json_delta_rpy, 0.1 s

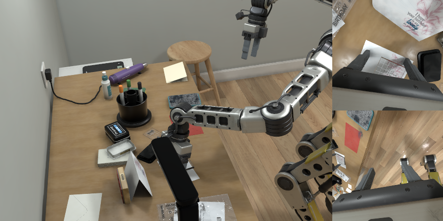R 375 103 200, 3 30 -95, -2 -95 -30, 72. L 392 634 15, 10 25 -96, 93 -36 0, 92. Camera -263 1495 998, 50 -66 -57, -82 -57 -6

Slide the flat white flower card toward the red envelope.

{"right": {"position": {"x": -4.3, "y": 11.1, "z": -9.6}, "rotation": {"roll": 3.9, "pitch": -0.2, "yaw": -0.5}, "grip": 0.57}, "left": {"position": {"x": -3.6, "y": -7.1, "z": 0.0}, "rotation": {"roll": 0.0, "pitch": 0.0, "yaw": 3.1}}}
